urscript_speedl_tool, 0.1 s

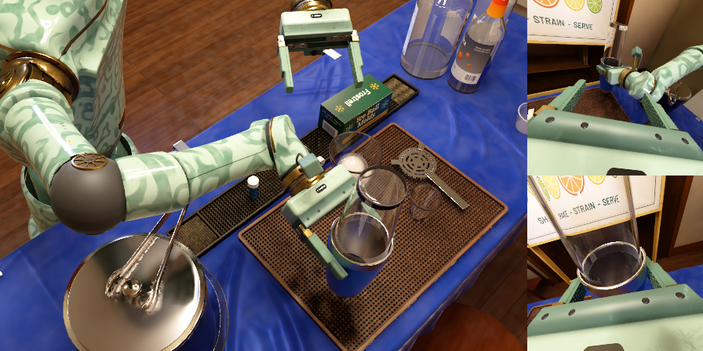R 146 634 326, 61 29 -74, -77 1 -63, 88. L 97 534 573, 11 28 -95, -99 -1 -11, 100. Camera 840, 0 81 59, 100 0 0

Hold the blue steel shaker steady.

speedl(in_tool([-0.096, 0.037, 0.161, -0.42, 0.01, 0.14]), a=5) # right
rq_move(74) # right
speedl(in_tool([0.000, 0.000, -0.001, 0.00, 0.00, 0.00]), a=5) # left
rq_move(23) # left
